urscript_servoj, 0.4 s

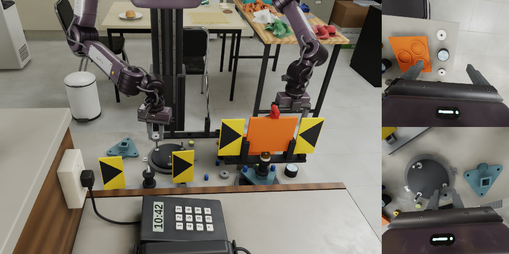R joints 4 17 -43 90 -59 -73 -64, 308 -47 89, 1 0 -100, -26 -97 0, 29. L joints -31 50 10 93 -64 -35 70, 266 452 113, 0 0 -100, 0 100 0, 110. Torso joints 931. Base. Camera 1193 -2 764, -81 7 -58, 7 100 3
servoj([0.0718, 0.2926, -0.7541, 1.5650, -1.0217, -1.2705, -1.1114]) # right
rq_move(187) # right
servoj([-0.5396, 0.8722, 0.1734, 1.6301, -1.1144, -0.6135, 1.2225]) # left
rq_move(0) # left
set_torso([0.931])
set_base([0.000, 0.000, 0.0000])

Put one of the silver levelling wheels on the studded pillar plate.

servoj([0.0866, 0.2912, -0.7687, 1.5340, -1.0038, -1.2485, -1.1214]) # right
rq_move(255) # right
servoj([-0.5382, 0.8723, 0.1728, 1.6284, -1.1147, -0.6132, 1.2220]) # left
set_base([0.000, 0.000, -0.0001])
